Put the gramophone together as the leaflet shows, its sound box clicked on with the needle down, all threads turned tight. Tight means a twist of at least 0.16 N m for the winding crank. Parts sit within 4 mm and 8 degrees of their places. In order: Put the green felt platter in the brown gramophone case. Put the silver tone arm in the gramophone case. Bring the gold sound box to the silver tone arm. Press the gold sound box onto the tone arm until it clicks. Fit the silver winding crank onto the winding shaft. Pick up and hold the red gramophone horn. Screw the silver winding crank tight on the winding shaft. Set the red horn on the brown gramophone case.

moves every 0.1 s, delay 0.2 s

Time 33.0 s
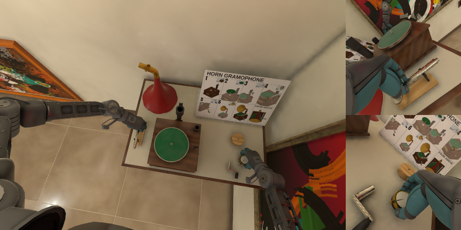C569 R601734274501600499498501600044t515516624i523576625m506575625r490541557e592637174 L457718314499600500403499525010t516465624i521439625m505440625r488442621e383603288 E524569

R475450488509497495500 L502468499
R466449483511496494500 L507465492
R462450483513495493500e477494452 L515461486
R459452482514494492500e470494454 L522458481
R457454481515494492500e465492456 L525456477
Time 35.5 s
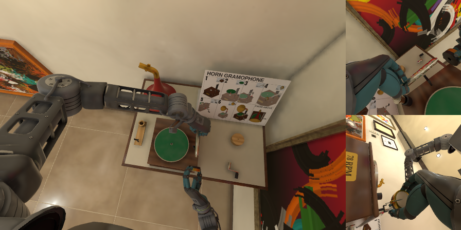C569 R526694259516500599425435512044t515516624i523576625m506575625r489542556e547642149 L532681299500600500403500525010t516465624i521439625m504440625r488443621e423606307 E524569

L501503500501501500500
L502506499502502501500
Rt501530492r500501500 L502507498502502501500
L501506499501502501500
hold
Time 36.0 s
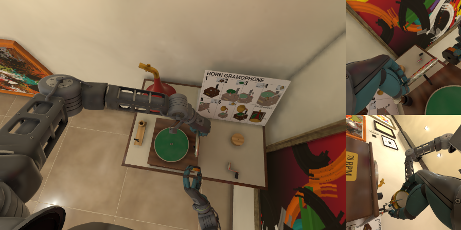C569 R526694259516500599425435512044t515516624i523576625m506575625r489542556e547642149 L533682299499600501403499526010t516465624i521439625m504440625r488443621e424607306 E524569

L500501500
hold
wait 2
R500500501 L501499500
R500500503 L501499500500501501500t499474489r500504498
R500500504 L501500500
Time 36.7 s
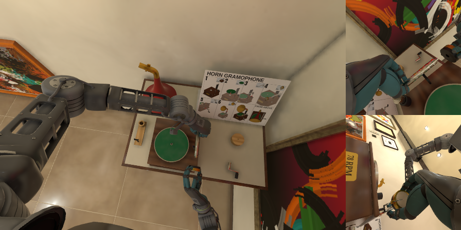C569 R526694259516500599425435512044t514517624i523576625m506576625r489543556e547642149 L533684298499600502404498528010t516465624i521439625m504440625r488443621e425607306 E524569

R500501503e505502504 L501501500
R500501503500500501500e508502504 L500502500
R501500503e507502504 L500502500
R500500504e503502503 L500502500
R499500503e501501503 L500502500
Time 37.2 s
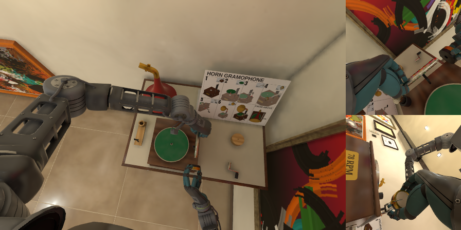C569 R526694260516500599425435512044t514517624i523576625m506576625r489543556e548643150 L533685298498600502404497529010t515465624i521439625m504440625r487443621e426608306 E524569

R499500503e500501503 L500502500
R500500503e499501503 L499502500
R500501503501500501500e499502503 L500504500
R500500503 L500505501
R500500503 L500505501
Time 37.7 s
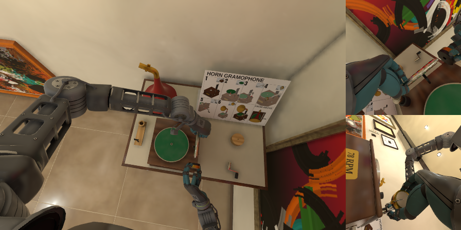C569 R526695262516500599425435512044t514517624i523576625m506576625r489543556e549644152 L533686298498600502404497529010t515465624i521439625m504440625r487443621e426608306 E524569

R500500503 L500505500
R500500504 L500506500
R500500504500501500500 L500505500
R500501503t503529492m501487496 L500505500
R500501503500500501500 L500505500
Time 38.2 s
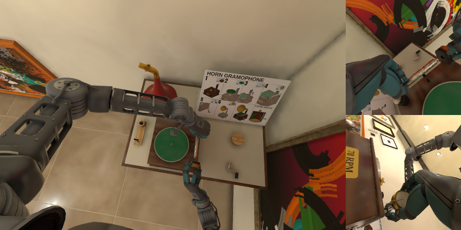C569 R526694264516499599426434512044t514517624i523576625m506576625r489543556e549644153 L533689298498600502404497529010t515465624i521439625m504440625r487443621e427609305 E524569

R501500503 L500506500
R500500503 L500505500
L500503500
hold
hold
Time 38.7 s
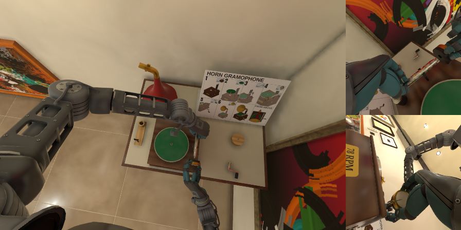C569 R526695266517500599426433512044t515517624i524576625m507576625r489543556e548645155 L533692298498600502404497529010t515465624i521439625m504440625r487443621e428611305 E524569

hold
R501499501
R501499503
R502498505500501500500
R501499505
R501499504 Lt499475490i499516494m500509496r501504499
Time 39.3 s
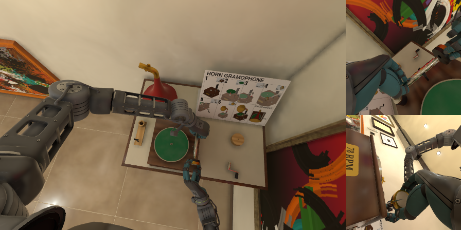C569 R526695266517499599426433512044t515517624i524576625m507576625r489543556e549645155 L533692299498600502404497529010t515465624i521439625m504440625r487443621e428611305 E524569

R500500504
R500500504
R501500504t504530493
R501500504
R501500503
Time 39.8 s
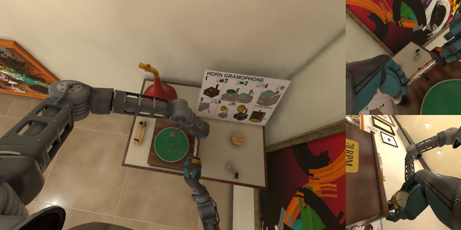C569 R527694269517499598426433513044t515517624i524576625m507576625r489543556e548646156 L533692299498600502404497529010t515465624i521439625m504441625r488444621e428611305 E524569

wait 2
Rt502525494i498487498m500489497
Rt501511498i499494499m500495499
Rt500499500i500501500m500501500
Rt500497500i500503500m500503500
Rt500496500i500504500m500504500
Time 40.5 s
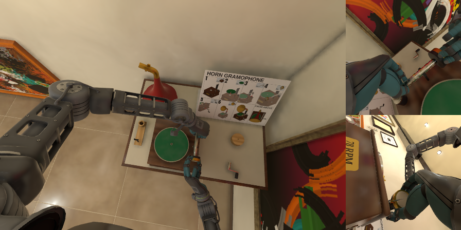C569 R527694270517499599426433512045t516516624i523576625m507576625r489543556e548646157 L533692299498600502404497528010t515466624i521440625m504441625r488444621e428611305 E524569

Rt500494500i500506500m500506500r500498504
Rt499496500m500504500r500499505
Rt499499500i500501500m500501500r500499505
Rr501499505
R499500495t500501500r501499504
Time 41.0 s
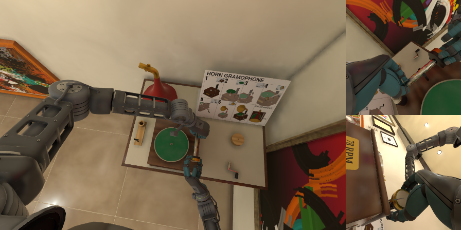C569 R527694270517499598426433513058t516510624i524583625m507583625r489542559e548646157 L533692298498600502404497529010t515466624i521440625m504441625r488444621e428611305 E524569

R498500490t500501500r500499503
R497499487r500499502
R496499487
R492495492r500500501
R488490498e501496492
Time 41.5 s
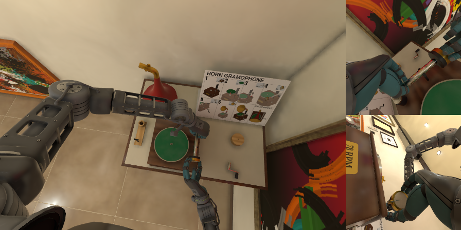C569 R526694267517500598427433513057t515511624i524583625m507582625r490540565e548645155 L533692298498600502404497529010t515466624i521440625m504441625r488444621e428611305 E524569

R486487502e505497494
R487488504e503498496
R491492503
R496497501
hold
